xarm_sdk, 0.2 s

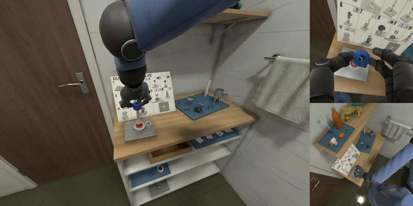R 549 235 194, 57 29 -77, 63 -75 19, 38, tips 0 -28 176, 15 37 178, -15 27 179. Base. Head 16 31. Camera 141 23 461, 83 23 -51, 27 -96 0
arm.set_servo_cartesian([549.1, 235.5, 194.1, 166.1, -37.5, 48.7])
arm.set_gripper_position(212)
arm.move_thumb(0.0, -28.2, 176.3)
arm.move_index(15.2, 37.2, 178.2)
arm.move_middle(-15.2, 27.4, 179.1)
base.move(0.0, 0.0, 0.0)
head.move(15.8, 30.6)

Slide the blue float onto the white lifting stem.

arm.set_servo_cartesian([549.0, 235.2, 189.2, 166.1, -37.5, 48.7])
arm.set_gripper_position(129)
arm.move_thumb(0.0, -17.2, 172.8)
arm.move_index(15.2, 37.2, 178.1)
arm.move_middle(-15.2, 10.2, 173.6)
base.move(0.1, -0.1, 0.0)
